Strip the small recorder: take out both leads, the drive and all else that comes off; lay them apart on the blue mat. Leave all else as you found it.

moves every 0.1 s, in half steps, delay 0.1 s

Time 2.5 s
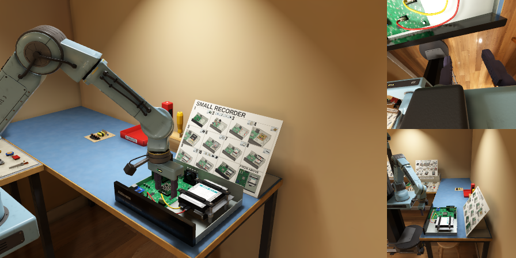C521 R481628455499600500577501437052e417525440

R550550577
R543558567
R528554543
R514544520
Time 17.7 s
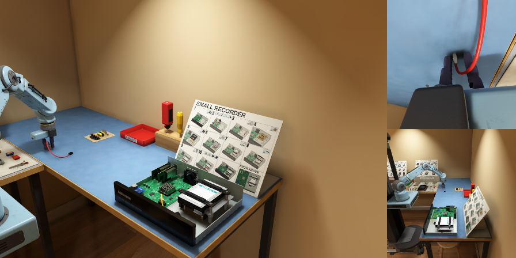C521 R332663596500600500437500422022e330566529

hold
hold
hold
R503484503
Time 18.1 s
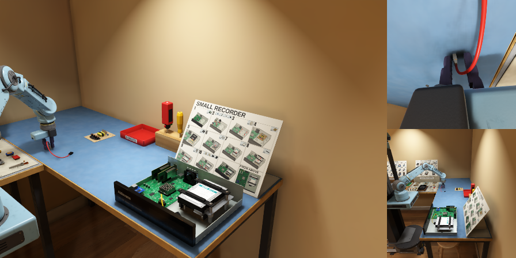C521 R332663596500600500437500422022e330566529

R506464506
R506440503
R507426496
R530428476
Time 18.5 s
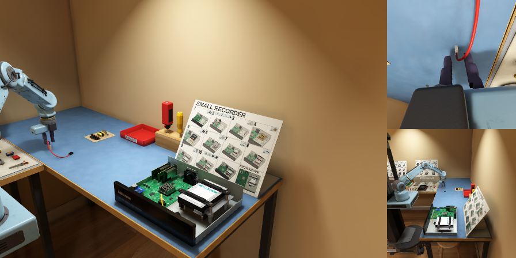C521 R333652597500600500437500422022e330559526

R559446457
R580464442
R586480433
R587490432
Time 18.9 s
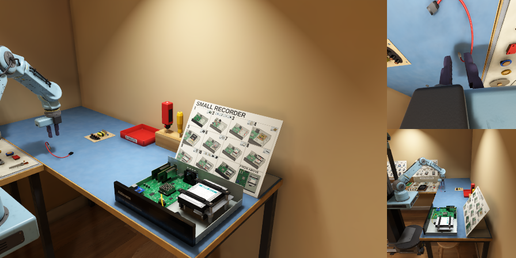C521 R346644587500600500437500422022e336548521

R590494432
R590496432e558458471
R590496432
R590496432
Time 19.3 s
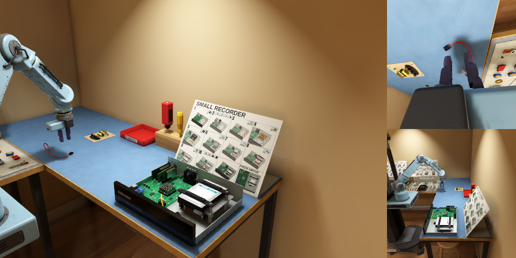C521 R365642572500600500437500422022e347537514

R590496432
R590496432
R590496432
R591498430
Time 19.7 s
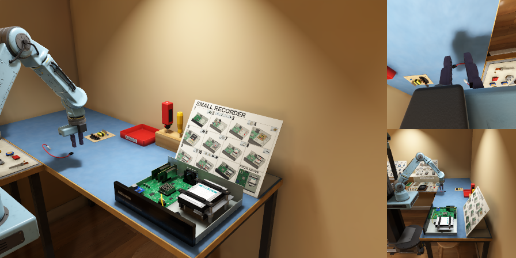C521 R387641555500600500437500422022e362529506

R590496432
R590496432
R590496432
R590496432499500499500
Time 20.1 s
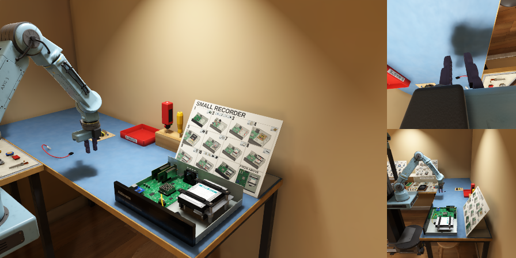C521 R407640540500600500437500422022e375526500

R590496432
R590496432
R590496432
R590496432
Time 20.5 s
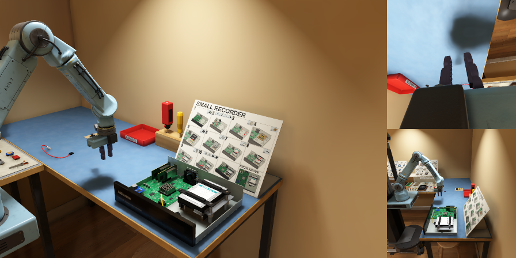C521 R424640527500600500437500422022e383525494

R589496433e559502460
R590498432
R589498430
R590496432
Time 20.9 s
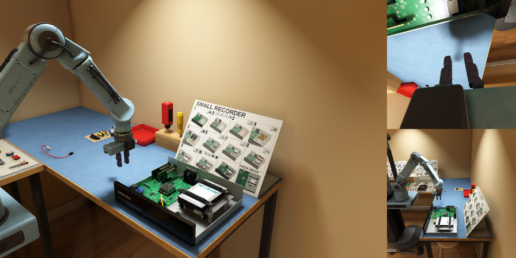C521 R443639512500600500437500422022e396526486

R590496432
R591498430
R587500432
R587504432
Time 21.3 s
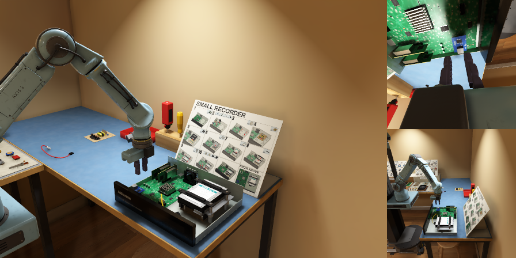C521 R465638496500600500437500422022e410530476

R581510437
R563520453
R537524472
R514516489
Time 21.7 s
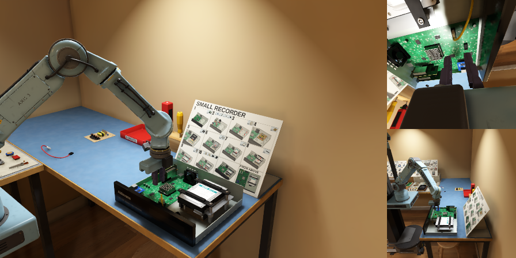C521 R478641486500600500437500422022e418535471

R503506497
hold
hold
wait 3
R501526501
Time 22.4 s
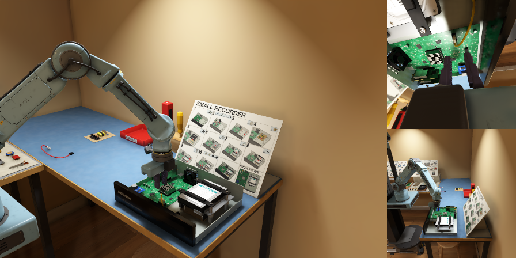C521 R479643485500600500437500422022e420537471

R501552501
R500564500
R497556497
R497546494
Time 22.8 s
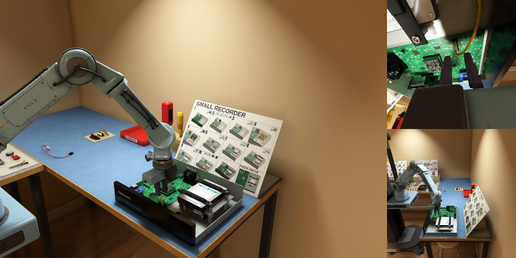C521 R479652485500600500437500422022e424541472

R497534494
R496518496
R497506497
hold
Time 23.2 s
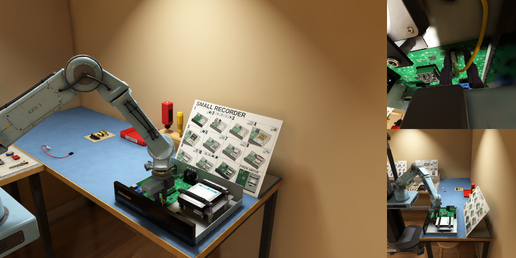C521 R478659484500600500437500422022e427546473

hold
R500500500500498500478
hold
hold
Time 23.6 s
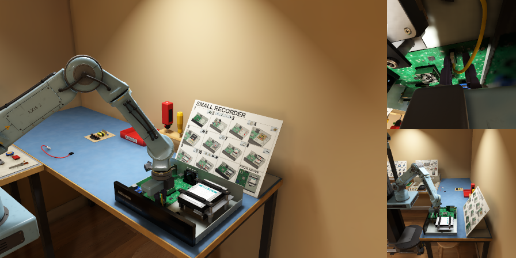C521 R478659484500600500438500422014e427546472

hold
hold
hold
hold
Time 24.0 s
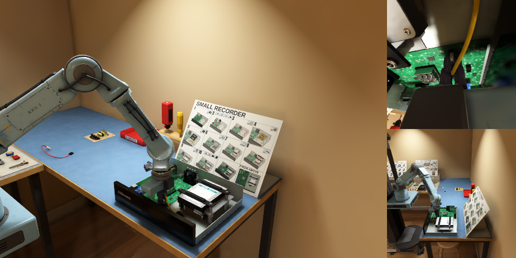C521 R478659484500600500438500422005e427546472

hold
hold
R500490500
R500478500
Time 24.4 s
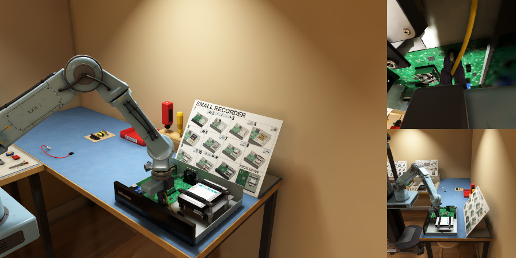C521 R478659484500600500438500422005e427546472

R500452500
R500434500
R500410500
R499396499
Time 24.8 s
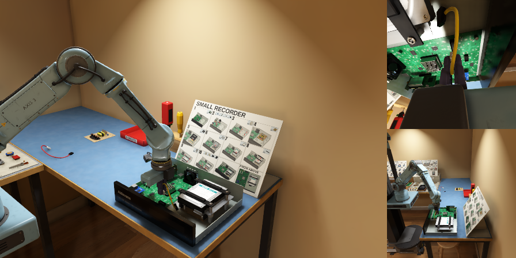C521 R478648484500600500438500422005e423540471

R497392500e455446480
R493398507500498500500e456452481
R471422528500492500500e453458495
R447448552500484500500e449464508
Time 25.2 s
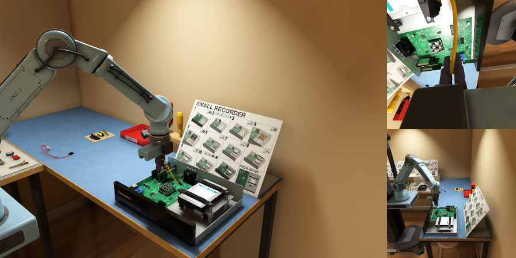C521 R477625485500600500439501421005e413528468

R431476567500478500500e452472516
R423494575500474500500e456478523
R420504578499472501500e459484526
R417508578499472501500e463490528
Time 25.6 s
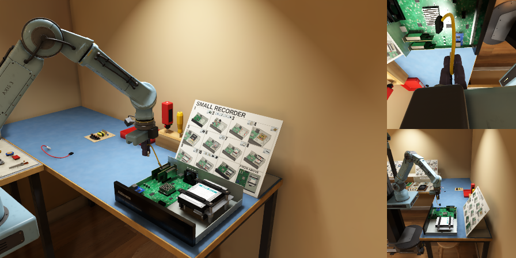C521 R461621500500600500453500412005e403522471

R418510580500474500500
R420510578500474500500
R420510578500474500500
R418510577500474500500
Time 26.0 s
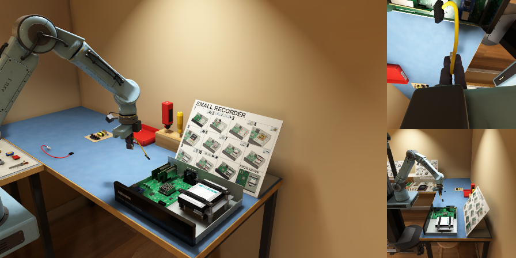C521 R444623517500600500472500404005e395520477

R418508577500474500500
R421508577500474500500
R420510578500474500500
R420510578500474500500
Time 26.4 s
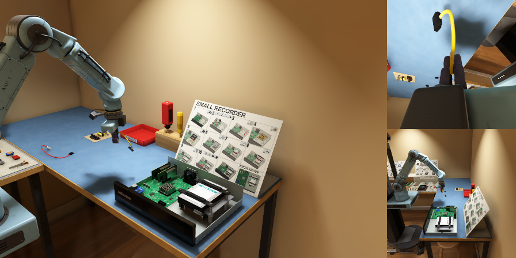C521 R424625536500600500494500400005e386521487

R420508578501474501500
R420508578501474501500
R418510577500474500500
R418510577500472500500
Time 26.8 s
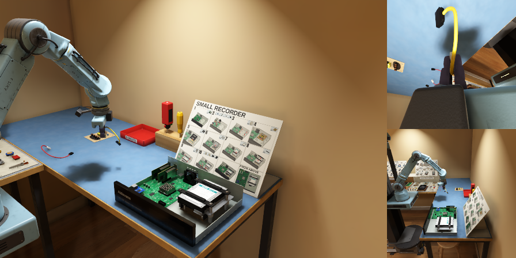C521 R407627553500600500513500401005e379525495

R418510577500472500500
R420510578501474499500
R420510578501474499500
R418508577500474500500
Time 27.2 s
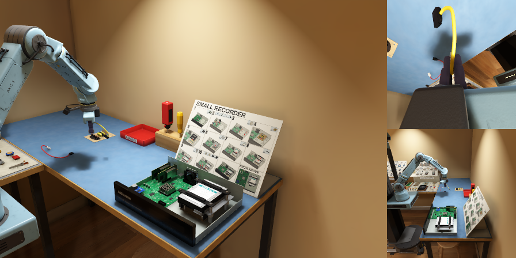C521 R389629569501600500533500406005e372530505

R420508578500474500500e475540546
R420510578501474501500
R420510578501474501500
R417510578500474500500
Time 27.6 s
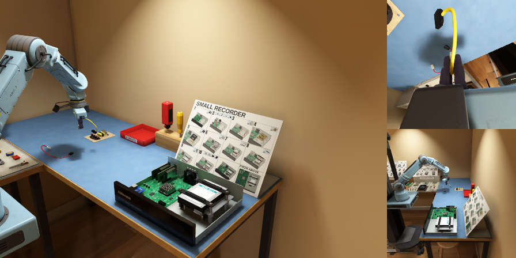C521 R372631586500600500551500414005e366540515

R418510577500474500500
R420514575501474499500
R418520574501474499500
R418526571501474501500
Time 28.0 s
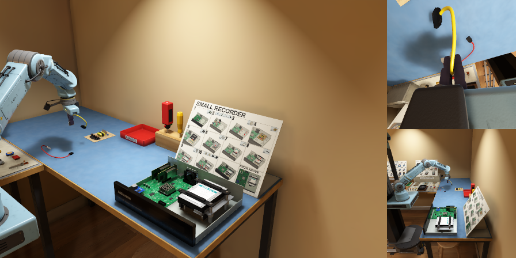C521 R356634601501600500565499424005e359550523

R420540564501478501500
R424556554500480500500
R432578533500486500500
R449590513
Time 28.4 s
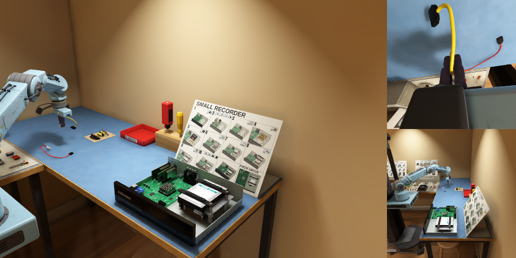C521 R339644613500600499577499436005e348572533

R465582501503498500500
R475570497
R486550497
R496534499
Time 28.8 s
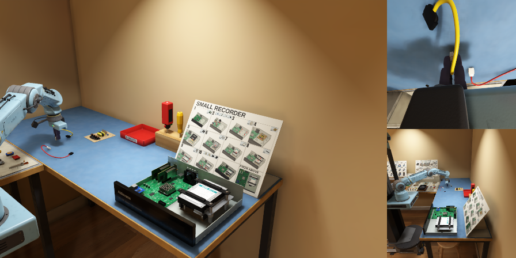C521 R332662614500600500578500437005e343586536

R500516500
R500504500
hold
hold
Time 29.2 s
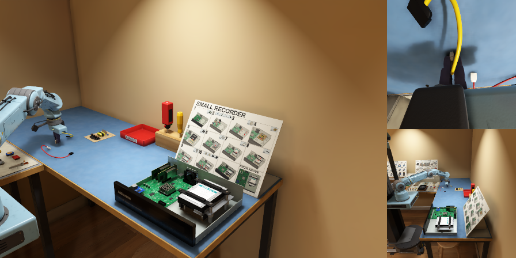C521 R332664614500600500578500437005e343587537

R500500500500500500516
hold
hold
hold
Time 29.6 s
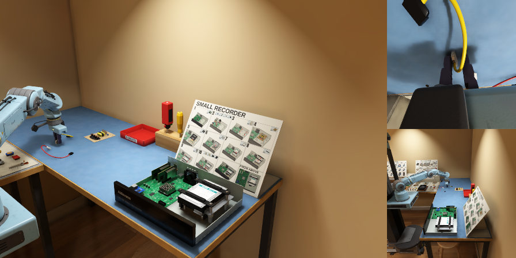C521 R332664614500600500578500437022e343587537

hold
hold
hold
hold
